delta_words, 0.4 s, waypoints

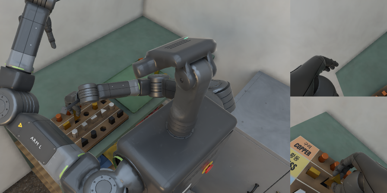R -251 905 676, 0 100 0, -74 0 67, 12, tips 15 32 124, 24 59 126, 6 59 125, -10 41 61, -22 40 55. L -313 538 721, 0 100 0, 69 0 -72, 96, tips 15 12 123, 21 -106 124, 4 -106 125, -13 -107 122, -28 -104 102. Base. Camera 992, 5 75 66, 100 -7 0

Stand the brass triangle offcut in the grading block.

R down 24 cw 1 close 12t501506499i499496499m500497499r500500499l500501498 L right 0 tipaway 0 B500500500
